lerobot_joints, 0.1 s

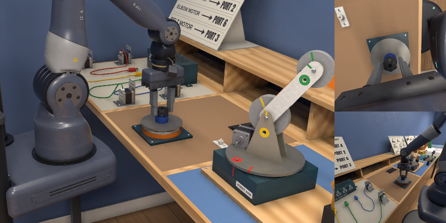R joints 9 13 118 0 49 -94, 345 -47 74, 0 0 -100, -100 9 0, 43. Torso joints 425. Camera -447 -1011 573, 60 71 -38, 77 -63 3
{"j1.pos": 9.3, "j2.pos": 13.3, "j3.pos": 117.8, "j4.pos": -0.1, "j5.pos": 48.9, "j6.pos": -94.0, "grip.pos": 39, "t1.pos": 425.0}

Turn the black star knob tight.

{"j1.pos": 9.2, "j2.pos": 13.2, "j3.pos": 117.7, "j4.pos": -0.2, "j5.pos": 49.0, "j6.pos": -120.3, "grip.pos": 39, "t1.pos": 425.0}
